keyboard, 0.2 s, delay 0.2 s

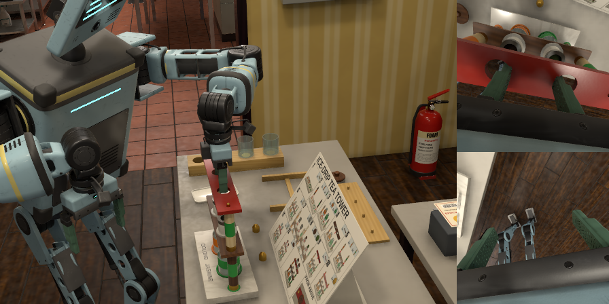R -322 739 1010, 0 100 0, -68 0 -73, 110. L -62 778 1266, 0 100 1, 17 1 -99, 58. Base. Camera 1055, -3 48 88, 100 6 0

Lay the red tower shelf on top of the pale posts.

L> z14
